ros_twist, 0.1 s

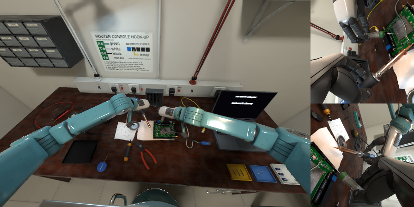R 534 -28 856, 57 1 -82, 23 96 18, 11, tips 16 34 124, 21 60 127, 4 60 126. L 555 112 861, 39 24 -89, -56 83 -3, 16, tips 15 -30 124, 24 -60 126, 7 -62 125. Base. Head 3 47. Camera 155 5 1344, 68 4 -73, 6 -100 0

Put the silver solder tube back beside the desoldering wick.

right_twist: {linear: {x: 0.000, y: 0.000, z: 0.000}, angular: {x: 0.00, y: 0.00, z: 0.00}}
right_gripper: {position: 0.000}
right_thumb: {thumb_x: 0.000, thumb_y: 0.000, thumb_z: 0.000}
right_index: {index_x: 0.000, index_y: 0.000, index_z: 0.000}
right_middle: {middle_x: 0.000, middle_y: 0.000, middle_z: 0.000}
left_twist: {linear: {x: 0.064, y: 0.015, z: -0.043}, angular: {x: -0.20, y: 0.60, z: -0.52}}
left_gripper: {position: 0.001}
left_thumb: {thumb_x: 0.000, thumb_y: 0.000, thumb_z: 0.000}
left_index: {index_x: 0.000, index_y: 0.000, index_z: 0.000}
left_middle: {middle_x: 0.000, middle_y: 0.000, middle_z: 0.000}
cmd_vel: {linear: {x: 0.000, y: 0.000}, angular: {z: 0.00}}
head: {pan: 0.00, tilt: 0.00}
